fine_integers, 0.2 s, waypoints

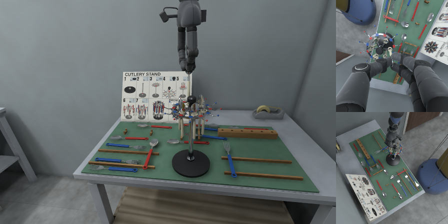R 652 -295 389, 2 0 -100, 97 26 2, 0, tips 0 -10 175, 15 8 177, -15 7 177. Base. Camera 76 -320 504, 88 16 -44, 15 -99 -5
65199,-29474,38881,19041,24750,186,0,0,-964,17544,1517,779,17691,-1517,704,17728,0,0,0

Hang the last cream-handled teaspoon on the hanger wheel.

65145,-29503,38535,19063,24687,197,0,0,124,17027,1517,-37,17340,-1517,-121,17377,3,4,0
